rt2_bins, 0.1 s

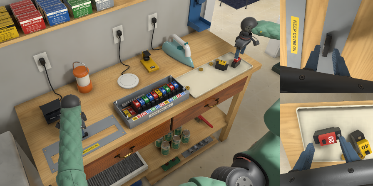R 636 -481 98, 0 0 -100, -16 99 0, 56. L 714 586 54, 0 0 -100, 100 -4 0, 28. Base. Camera -67 719 1066, 59 -37 -72, -56 -83 -3

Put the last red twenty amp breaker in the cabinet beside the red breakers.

0 128 128 128 128 128 128 125 128 128 128 128 128 128 190 128 128 128
